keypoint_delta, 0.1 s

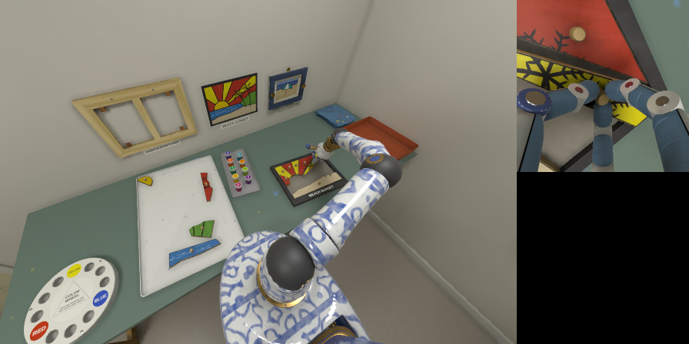R 321 738 696, -12 93 36, 63 -21 75, 9, tips 0 -13 146, 10 5 147, -11 7 146. Base. Head -29 51. Camera 801, 0 78 63, 100 0 0

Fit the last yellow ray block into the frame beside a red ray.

R498502500505499507495502494t500505497i492496496m508496496 B500500500
